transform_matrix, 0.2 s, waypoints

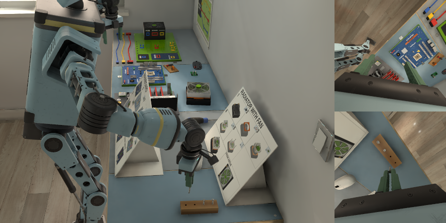R 360 -594 118, 2 -1 -100, -58 -81 0, 7. L 241 419 263, 0 1 -100, 91 41 1, 82. Base. Camera 13 -1534 1021, 23 82 -53, 97 -25 2
right matrix: 0.813 -0.583 0.016 0.360 -0.583 -0.813 -0.013 -0.594 0.021 0.002 -1.000 0.118; gripper: 0.007
left matrix: -0.407 0.913 0.003 0.241 0.913 0.407 0.014 0.419 0.012 0.009 -1.000 0.263; gripper: 0.082
base: 0.000 0.000 0.000

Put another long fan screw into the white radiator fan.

right matrix: 0.813 -0.582 0.008 0.335 -0.582 -0.813 -0.005 -0.563 0.009 0.000 -1.000 0.131; gripper: 0.000
left matrix: -0.407 0.913 0.004 0.241 0.913 0.407 0.014 0.419 0.011 0.009 -1.000 0.263
